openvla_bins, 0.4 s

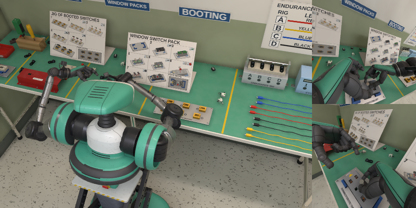R -298 -91 1811, -52 64 57, -18 -73 66, 7, tips 16 32 124, 16 63 125, 6 45 65, -10 42 58, -22 42 53. L -363 -147 1753, 81 55 20, -34 72 -61, 41, tips 15 -8 124, 15 -85 126, 6 -43 74, -10 -40 66, -21 -39 60. Base. Camera 1338, -6 -66 -75

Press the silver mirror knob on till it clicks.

128 122 116 116 131 126 32 128 125 128 128 130 128 128 127 131 128 127 130 128 127 130 128 128 128 128 128 128 109 128 128 128 128 128 128 128 128 128 128 128 128 128 128 128 128 128 128
